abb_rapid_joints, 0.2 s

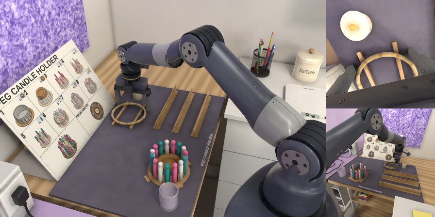R joints 1 71 37 0 72 62, 706 -12 830, 0 0 -100, -90 -44 -1, 110. Torso joints 480. Base. Camera -78 623 1567, 56 -57 -60, -72 -70 -1
MoveAbsJ [1.2,70.5,37.2,0.3,72.0,62.3], vmax, fine, tool0;
g_MoveTo 110.0;
Set_torso [480.0];
Set_base [0.0,0.0,0.0];

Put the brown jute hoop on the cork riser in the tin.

MoveAbsJ [1.2,70.6,37.1,0.3,72.1,62.3], vmax, fine, tool0;
g_MoveTo 100.0;
Set_base [0.2,0.0,0.0];
